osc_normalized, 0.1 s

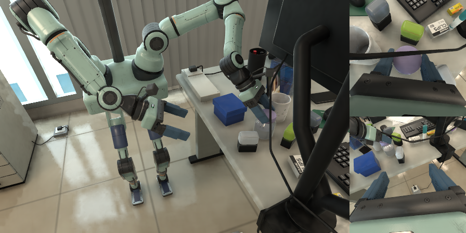R 423 140 180, 24 85 -47, 96 -27 0, 94. L 391 464 96, 51 43 -74, 64 -77 0, 61. Camera 914 0 619, -76 18 -63, 28 96 -7

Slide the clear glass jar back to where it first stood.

[0.000, 0.000, 0.000, 0.000, 0.000, 0.000, -1.00, 0.000, 0.000, 0.000, 0.001, 0.000, 0.006, -0.09]
